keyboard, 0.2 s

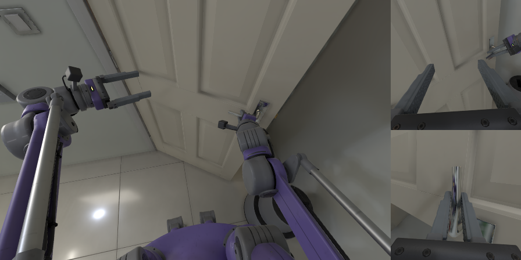R 186 541 402, 13 58 81, 24 -81 54, 16. L -166 356 382, 82 20 53, 52 10 -85, 80. Camera 1555, 0 85 52, 100 0 0

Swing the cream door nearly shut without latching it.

R> d6 w12 q2 x16
